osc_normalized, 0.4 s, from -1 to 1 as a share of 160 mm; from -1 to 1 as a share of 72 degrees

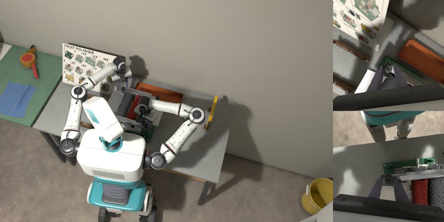R 339 -115 153, 0 0 -100, 40 91 0, 34. L 595 89 153, 0 0 -100, 52 -86 0, 34. Base. Camera -559 -346 1832, 52 6 -85, 15 -99 2

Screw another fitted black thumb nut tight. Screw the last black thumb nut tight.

[0.001, 0.001, 0.002, 0.000, 0.005, 0.630, 0.47, 0.001, 0.000, 0.000, 0.001, -0.001, 0.627, 0.47, 0.000, 0.000, 0.000]
